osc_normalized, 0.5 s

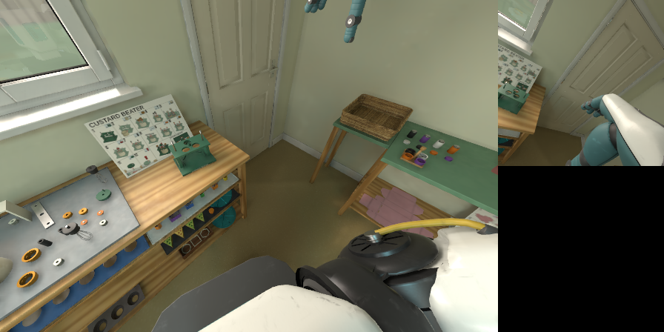R 369 -347 1496, 25 0 -97, 97 0 25, 96, tips 15 -12 123, 21 106 124, 4 106 125, -13 107 122, -28 104 102. Base. Head -25 48. Camera 61 -38 1542, 61 -28 -74, -42 -91 0

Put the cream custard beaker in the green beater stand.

[-0.006, -0.004, -0.001, 0.000, 0.000, 0.000, -1.00, 0.000, 0.000, 0.000, 0.000, 0.000, 0.000, 0.000, 0.000, 0.000, 0.000, 0.000, 0.000, 0.000, 0.000, 0.000, 0.043, 0.025, 0.066, 0.000, 0.000]
